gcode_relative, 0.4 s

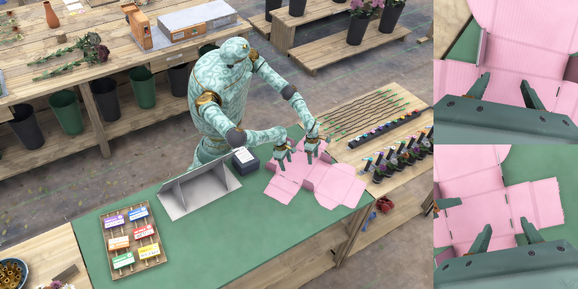R 526 -173 100, 35 0 -94, -7 -100 -3, 62. L 628 -16 47, 26 -12 -96, -11 -99 9, 66. Base. Camera 857 -1459 1632, -35 59 -73, 87 50 -1

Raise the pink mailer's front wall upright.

T1 G91 G1 X-72.5 Y-8.0 Z-3.4 A-1.8 B-4.1 C-0.6 S55.8
T2 G91 G1 X-22.0 Y50.1 Z-14.6 A4.7 B5.6 C1.3 S84.2
